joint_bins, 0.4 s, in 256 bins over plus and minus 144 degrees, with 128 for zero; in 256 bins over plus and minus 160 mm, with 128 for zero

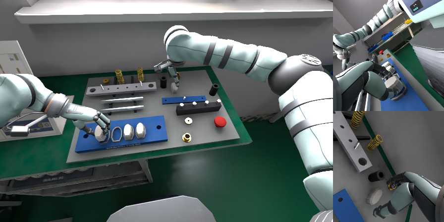R joints 93 47 -70 89 91 -100 84, 621 -129 76, -15 -22 -96, 98 9 -17, 63, tips 13 2 105, 20 78 105, 5 77 105. L joints 49 66 -29 117 136 -84 -10, 410 150 75, -20 -17 -96, -4 98 -17, 21, tips 13 -20 104, 20 -53 106, 5 -54 105. Torso joints 155. Base. Head -9 41. Camera 202 -13 455, 56 -12 -82, -16 -99 4

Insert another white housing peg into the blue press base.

128 128 128 128 128 128 128 201 128 128 128 128 128 128 128 128 128 128 128 128 128 128 128 128 19 128 128 128 128 128 128 128 128 128 128 128 128 128 128 128
